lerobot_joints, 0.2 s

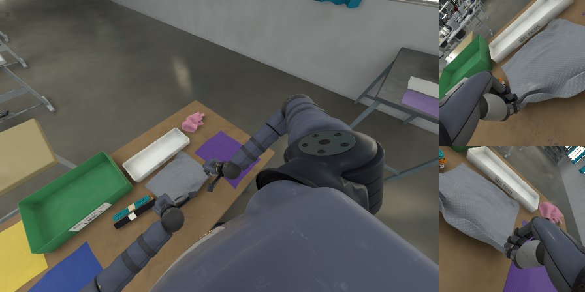R joints 52 54 -116 117 -12 -57 104, 366 -204 90, 4 1 -100, 99 14 4, 0, tips 16 45 122, 22 55 126, 5 53 125, -13 48 121, -27 50 110. L joints 24 22 -84 104 -13 -86 93, 364 28 80, 3 1 -100, -99 -15 -3, 0, tips 15 -41 125, 23 -51 126, 4 -47 126, -13 -47 122, -27 -49 109. Torso joints 900. Base. Head -40 56. Camera 105 -46 799, 43 -36 -83, -64 -77 0
{"right_j1.pos": 52.0, "right_j2.pos": 54.5, "right_j3.pos": -116.4, "right_j4.pos": 116.8, "right_j5.pos": -11.8, "right_j6.pos": -57.0, "right_j7.pos": 104.4, "right_grip.pos": 0, "right_thumb_x.pos": 15.8, "right_thumb_y.pos": 45.3, "right_thumb_z.pos": 122.0, "right_index_x.pos": 22.4, "right_index_y.pos": 54.9, "right_index_z.pos": 125.6, "right_middle_x.pos": 4.5, "right_middle_y.pos": 53.3, "right_middle_z.pos": 124.8, "right_ring_x.pos": -12.7, "right_ring_y.pos": 48.4, "right_ring_z.pos": 121.5, "right_little_x.pos": -27.2, "right_little_y.pos": 50.4, "right_little_z.pos": 109.6, "left_j1.pos": 23.8, "left_j2.pos": 21.9, "left_j3.pos": -83.8, "left_j4.pos": 104.3, "left_j5.pos": -12.8, "left_j6.pos": -86.4, "left_j7.pos": 92.6, "left_grip.pos": 0, "left_thumb_x.pos": 14.9, "left_thumb_y.pos": -40.6, "left_thumb_z.pos": 125.0, "left_index_x.pos": 23.0, "left_index_y.pos": -51.2, "left_index_z.pos": 125.9, "left_middle_x.pos": 3.5, "left_middle_y.pos": -47.1, "left_middle_z.pos": 125.7, "left_ring_x.pos": -12.7, "left_ring_y.pos": -46.8, "left_ring_z.pos": 121.6, "left_little_x.pos": -27.3, "left_little_y.pos": -48.9, "left_little_z.pos": 109.1, "t1.pos": 899.5, "forward.pos": 0.0, "left.pos": 0.0, "turn_left.pos": 0.0, "pan.pos": -39.8, "tilt.pos": 55.9}

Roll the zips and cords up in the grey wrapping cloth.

{"right_j1.pos": 48.2, "right_j2.pos": 53.7, "right_j3.pos": -117.4, "right_j4.pos": 114.9, "right_j5.pos": -14.8, "right_j6.pos": -57.3, "right_j7.pos": 106.6, "right_grip.pos": 0, "right_thumb_x.pos": 17.1, "right_thumb_y.pos": 58.2, "right_thumb_z.pos": 116.2, "right_index_x.pos": 20.4, "right_index_y.pos": 44.0, "right_index_z.pos": 121.5, "right_middle_x.pos": 4.8, "right_middle_y.pos": 49.7, "right_middle_z.pos": 123.3, "right_ring_x.pos": -12.7, "right_ring_y.pos": 48.3, "right_ring_z.pos": 121.5, "right_little_x.pos": -27.2, "right_little_y.pos": 50.4, "right_little_z.pos": 109.6, "left_j1.pos": 21.3, "left_j2.pos": 21.3, "left_j3.pos": -85.4, "left_j4.pos": 102.3, "left_j5.pos": -14.6, "left_j6.pos": -85.2, "left_j7.pos": 94.8, "left_grip.pos": 1, "left_thumb_x.pos": 17.3, "left_thumb_y.pos": -62.8, "left_thumb_z.pos": 116.0, "left_index_x.pos": 19.8, "left_index_y.pos": -37.9, "left_index_z.pos": 121.0, "left_middle_x.pos": 4.6, "left_middle_y.pos": -40.7, "left_middle_z.pos": 122.2, "left_ring_x.pos": -12.7, "left_ring_y.pos": -47.5, "left_ring_z.pos": 121.6, "left_little_x.pos": -27.5, "left_little_y.pos": -49.1, "left_little_z.pos": 109.3, "t1.pos": 900.0, "forward.pos": 0.0, "left.pos": 0.0, "turn_left.pos": 0.0, "pan.pos": -39.8, "tilt.pos": 55.9}
